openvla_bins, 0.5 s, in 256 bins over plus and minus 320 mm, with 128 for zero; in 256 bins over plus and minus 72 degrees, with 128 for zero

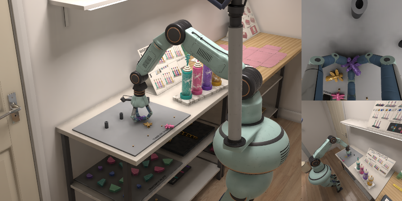R -58 103 2152, 0 90 44, 62 -35 71, 27, tips 0 -21 132, 20 11 132, -19 10 131. Base. Camera 1057, 0 -90 -44

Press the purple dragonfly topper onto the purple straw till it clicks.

145 98 128 123 138 146 21 128 128 128 128 128 128 128 128 128 128 128 128
